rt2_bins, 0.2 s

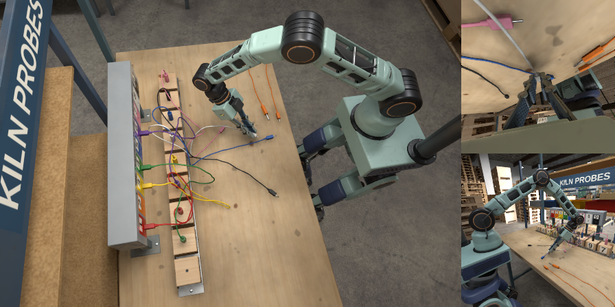R 411 -97 47, -53 36 -77, -57 -82 0, 12. Base. Camera 615 405 1008, -11 -40 -91, -98 17 4

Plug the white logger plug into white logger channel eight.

0 132 127 160 128 129 113 255 128 128 128
